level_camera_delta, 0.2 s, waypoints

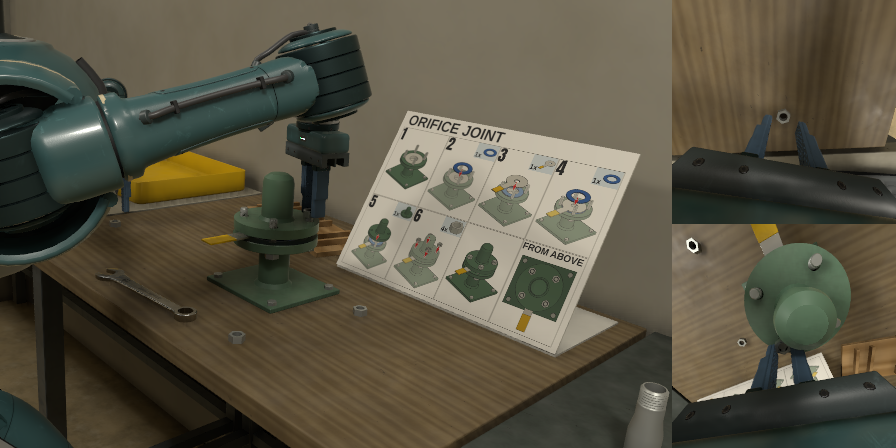R -13 278 1047, 2 100 0, -52 1 85, 18. L -397 374 1308, 4 100 -7, -87 0 -48, 34. Base. Camera 412, 2 28 96, 100 -8 0

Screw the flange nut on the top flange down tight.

R502500497501559500497 L500500500 B500500500
